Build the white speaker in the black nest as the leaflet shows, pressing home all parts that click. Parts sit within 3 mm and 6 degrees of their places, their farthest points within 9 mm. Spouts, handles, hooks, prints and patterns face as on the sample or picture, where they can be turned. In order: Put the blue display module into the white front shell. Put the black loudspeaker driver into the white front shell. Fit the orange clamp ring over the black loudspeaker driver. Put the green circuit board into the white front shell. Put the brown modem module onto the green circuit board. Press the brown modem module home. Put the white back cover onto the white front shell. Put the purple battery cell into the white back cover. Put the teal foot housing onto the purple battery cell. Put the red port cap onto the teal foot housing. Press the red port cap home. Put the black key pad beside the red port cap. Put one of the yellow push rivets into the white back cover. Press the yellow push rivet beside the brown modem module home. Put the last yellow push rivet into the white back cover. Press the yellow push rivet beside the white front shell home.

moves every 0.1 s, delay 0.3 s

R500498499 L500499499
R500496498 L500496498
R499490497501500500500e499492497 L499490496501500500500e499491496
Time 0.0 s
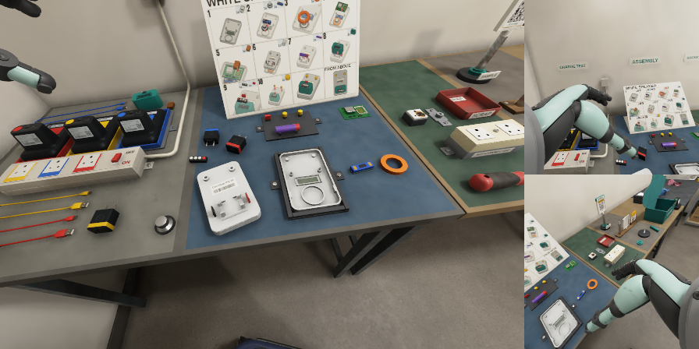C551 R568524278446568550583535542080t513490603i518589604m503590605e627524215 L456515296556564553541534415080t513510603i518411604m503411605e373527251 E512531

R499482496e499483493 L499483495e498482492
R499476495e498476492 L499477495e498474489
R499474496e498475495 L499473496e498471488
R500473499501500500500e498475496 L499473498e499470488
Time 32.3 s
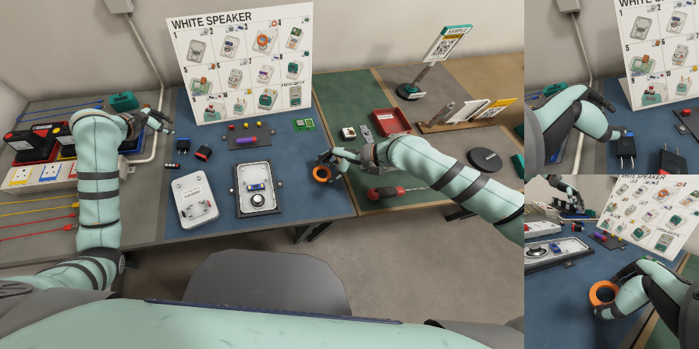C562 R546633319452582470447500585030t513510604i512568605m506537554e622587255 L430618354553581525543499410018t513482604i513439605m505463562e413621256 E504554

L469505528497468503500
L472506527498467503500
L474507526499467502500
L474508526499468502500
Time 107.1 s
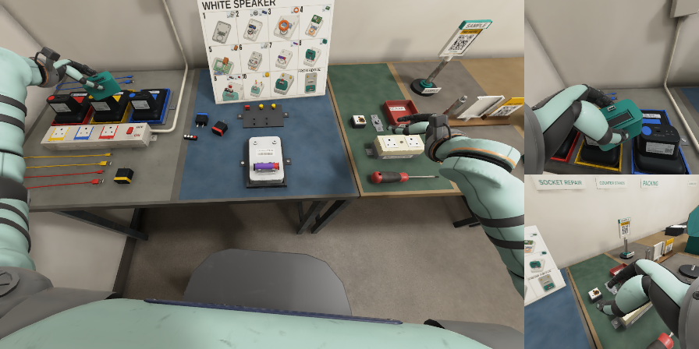C562 R584600335452561563579500561017t513519604i513560605m505536562e617601230 L378603383549582530552500415042t513488604i518433605m504433605e384583283 E504554

B498490510
hold
hold
hold
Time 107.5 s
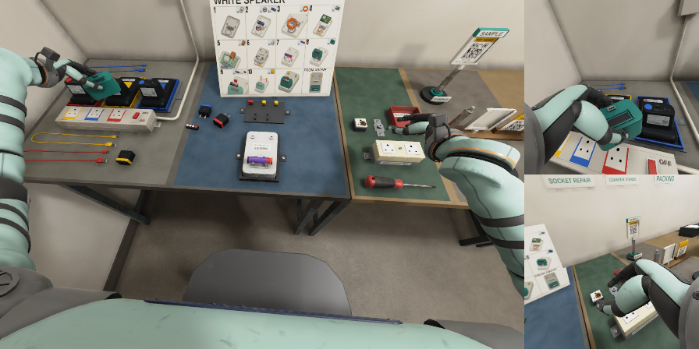C562 R584600335452561563579500561017t513519604i513560605m505536562e618601232 L377602383548582530552501415042t513488604i518433605m504433605e384583281 E504554

hold
hold
hold
hold
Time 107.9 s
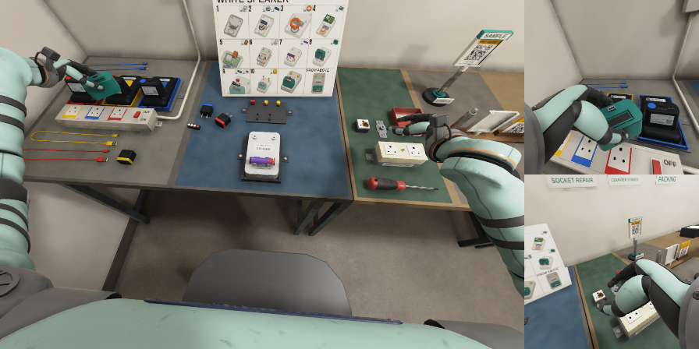C562 R585600334452562562579500561017t513519604i513560605m505536562e621600231 L378604383549582530552500415042t513488604i518433605m504433605e387583279 E504554

hold
hold
L510499494500501500500
L521499489500503500500
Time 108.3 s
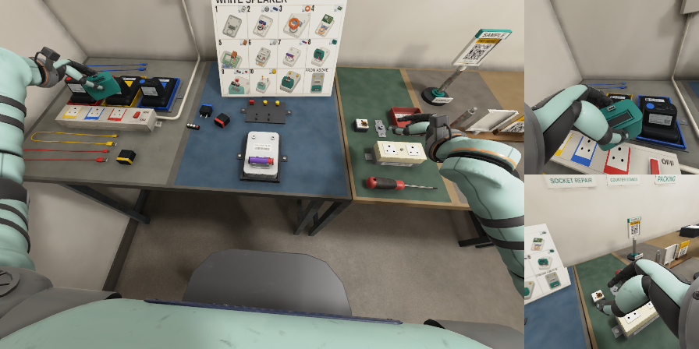C562 R585600334452562563579500561017t513519604i513560605m505536562e620600231 L378603383549582530552500415042t513488604i518433605m504433605e386583279 E504554

L533500484500505500500
L542501480500507500500
L547502478500508500500
L548502478500508500500
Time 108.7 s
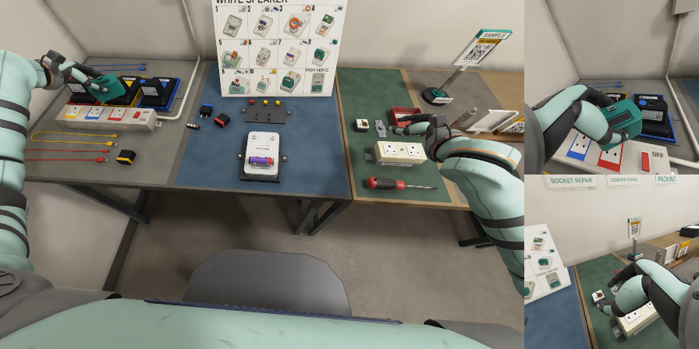C562 R585600334452562563579500561017t513519604i513560605m505536562e620600231 L384604380549582529550500413042t513488604i518433605m504433605e385585276 E504554

L549501478500508499500
L549501477500508499500
L549502477499508500500e504511493
L549502478499508500500
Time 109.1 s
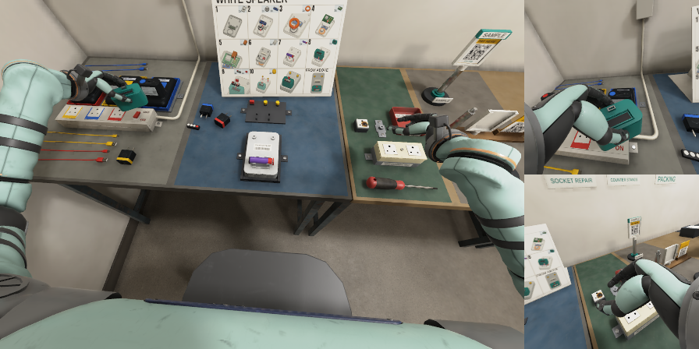C562 R585600334452562563579500561017t513519604i513560605m505536562e620600231 L405605370552582523540501408042t513488604i518433605m504433605e383590268 E504554

L549502478500508499500
L549502477500508499500
L549501477500508500500
L549501478500508500500e511511505
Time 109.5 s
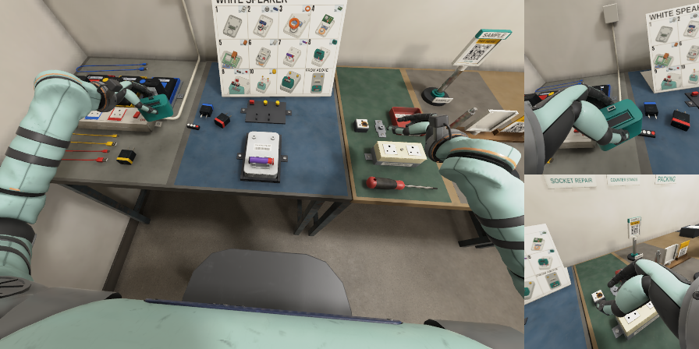C562 R585600334452562563579500561017t513519604i513560605m505536562e620600231 L426607361554582517529501404042t513488604i518433605m504433605e384594265 E504554

L549502478500508500500e514513506
L548502478499508500500e515512508
L548502478499508499500
L548502478500508499500
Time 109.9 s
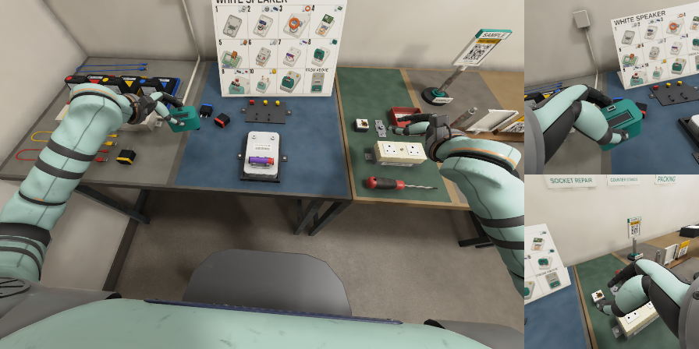C562 R585600334452562563579500561017t513519604i513560605m505536562e620600231 L448608351555582511518501402042t513488604i518433605m504433605e388599265 E504554

L548501477500508500500
L548501477500508500500
L548502478500508500500
L548502478500508500500
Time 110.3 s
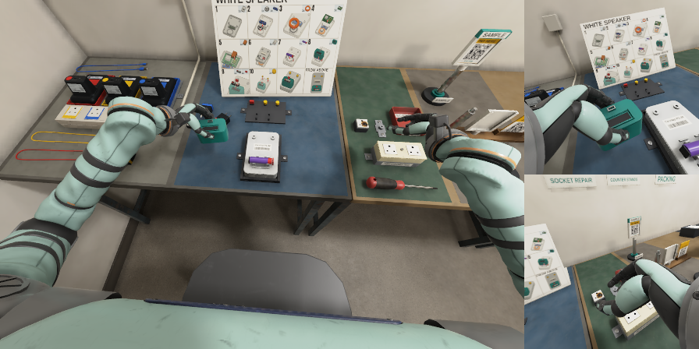C562 R585600334452562563579500561017t513519604i513560605m505536562e620600231 L469610341556582504507500400042t513488604i518433605m504433605e395604268 E504554

L545505479500507500500
L540508481500506499500
L526512487500505499500
L511514493
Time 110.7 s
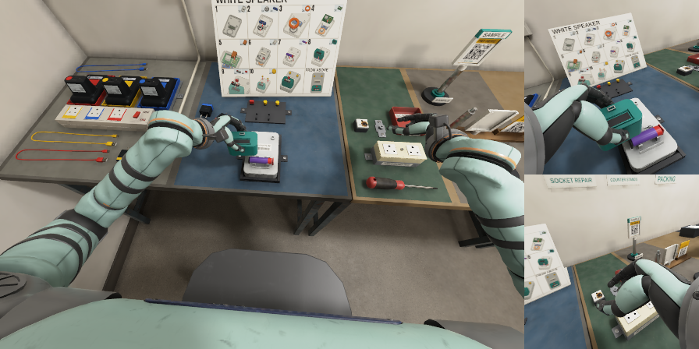C562 R585600334452562563579500561017t513519604i513560605m505536562e620600231 L490611331556583498495501400042t513488604i518433605m504433605e405609273 E504554

L503509497
hold
hold
hold
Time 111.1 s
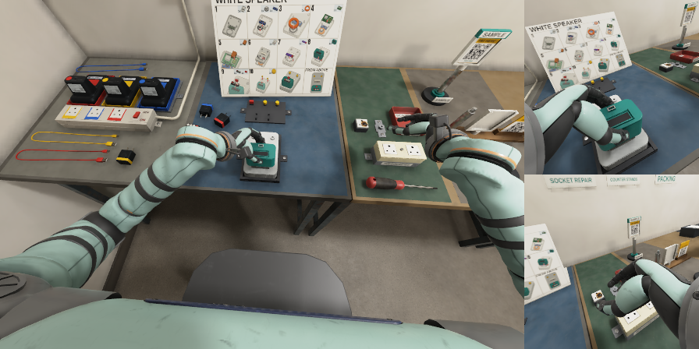C562 R584600334452561563579500561017t513519604i513560605m505536562e620600231 L500617326556583495490501401042t513488604i518433605m504433605e413613273 E504554

hold
L499499500
L498499500
Lt503475494m499510497
hold
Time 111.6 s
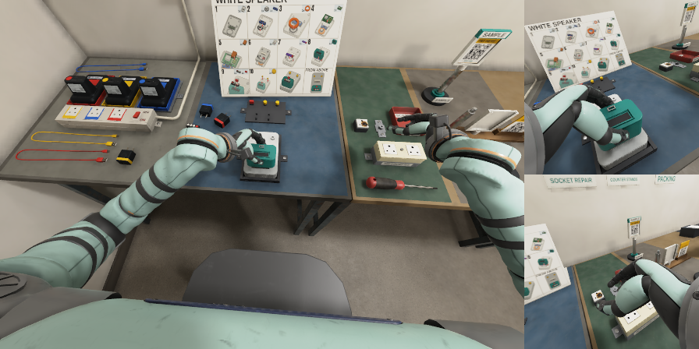C562 R585600334452561563579500561017t513519604i513560605m505536562e620600231 L500618326556582495490500401042t513488604i518433605m504433605e413614273 E504554

hold
L499500499
L499502500500499501500
L499503500
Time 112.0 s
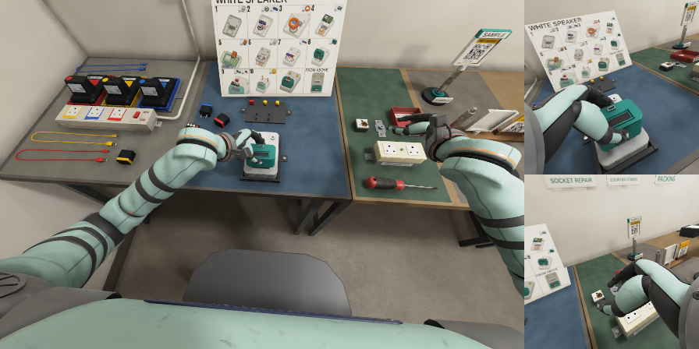C562 R585600334452561563579500561017t513519604i513560605m505536562e620600231 L500618326556582495490500401042t514488604i517433605m503433605e413614273 E504554

L500503499
L500504499500499500500t500474494m501509498
L499503499
L499503499
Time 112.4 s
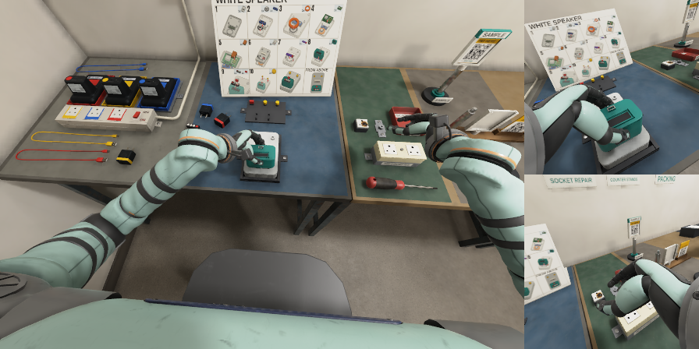C562 R585600334452561563579500561017t513519604i513560605m505536562e620600231 L500619327556583495491500400042t514488604i517433605m503433605e413614272 E504554

L499503499
L499502499
hold
hold
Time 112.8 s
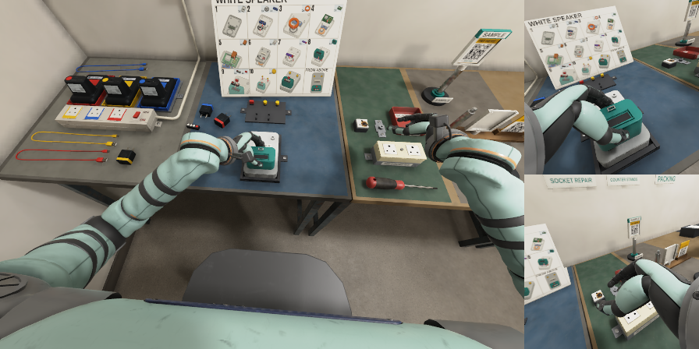C562 R585600334452561563579500561017t513519604i513560605m505536562e620600231 L500621327556583495492500400042t512488604i517433605m503433605e413615271 E504554

Lt502470492i500519497m500512498
Lt504460485i500526493m500516496
L499500499t504458484i499527493
L500503499t504457483i499529492m500518495
L500507499i499529491
L499510499
L500512499
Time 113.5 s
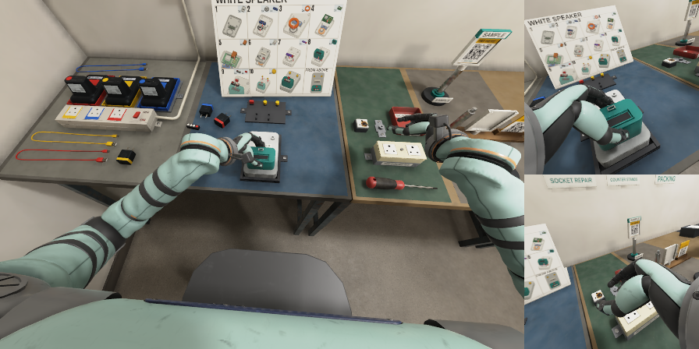C562 R585600334452561563579500561017t513519604i513560605m505536562e620600231 L500622327556583496492500400041t513487604i518433605m503433605e413615271 E504554

L500511499
L500511499
hold
L501510499
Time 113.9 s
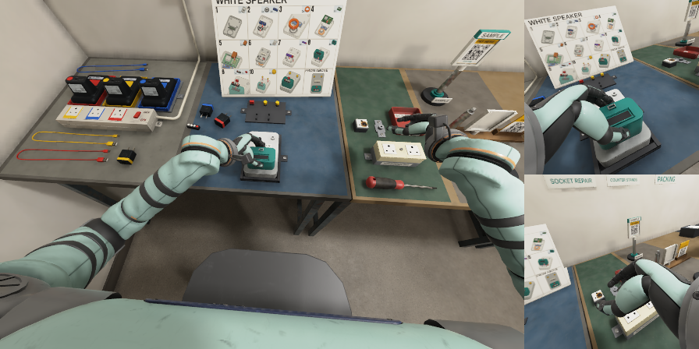C562 R585600335452561563579500561017t513519604i513560605m505536562e620601232 L499623327556583496492501400041t515487604i520433605m503433605e413615270 E504554

hold
hold
L501504499
L501498499t501466490i497523495m500514497
L501498499499500501500t500488498i499508499m500505499
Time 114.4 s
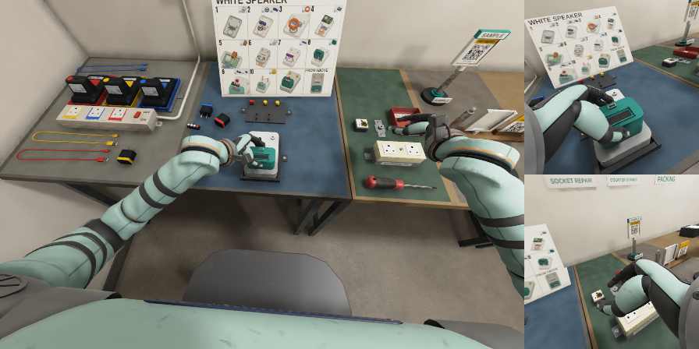C562 R585600335452561563579500561017t513519604i513560605m505536562e620601232 L499623328557582496491501400041t516487604i521433605m503433605e413615270 E504554

Lt501500500i501499500m500499500
Lt501501500i501498500
Lt501501500i501498500m500498500
Lt501501500i500498500m500498500
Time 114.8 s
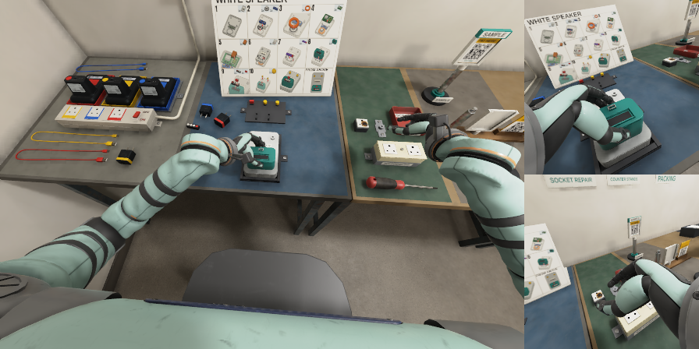C562 R585600334452562563579500561017t513519604i513560605m505536562e620600231 L499622327556583495491500400043t515488605i520433605m503433605e413615270 E504554

Lt500505500i500495500m500495500
Lt499508500i498492500m500492500
Lt498506500i497495500m500495500
Lt498502500i497499500m500499500
L499497499i498502500m500502500
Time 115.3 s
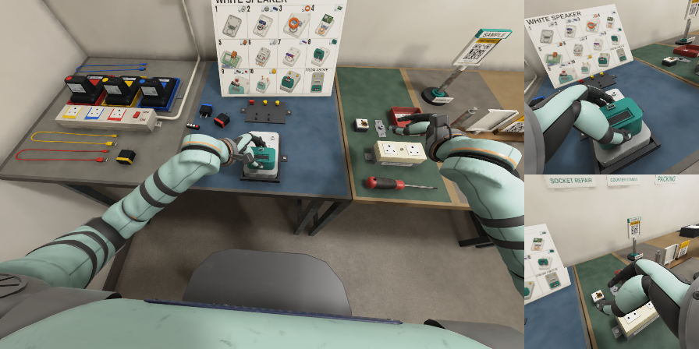C562 R585600334452561563579500561017t513519604i513560605m505536562e620600231 L500623327555583495491500400049t516491605i521429605m503429605e413615270 E504554

L499491499t499499500
L498484500500499500500
L487481502500495498500
L474481506500491496500
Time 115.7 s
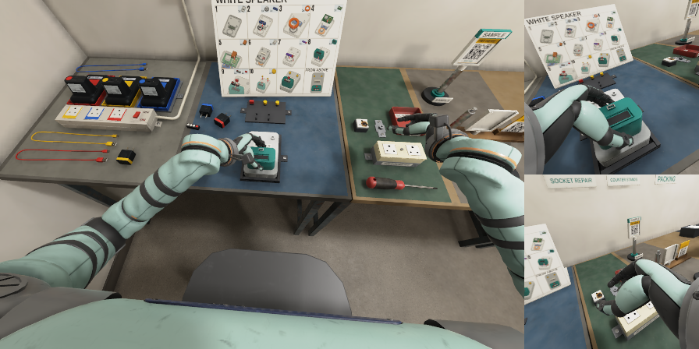C562 R585600334452561563579500561017t513519604i513560605m505536562e620600231 L500622327556583495491500400059t514496605i518425605m503425605e413615270 E504554

L461482509500487495500
L453484510500483494500
L450485511501481493500
L449485512502481493500
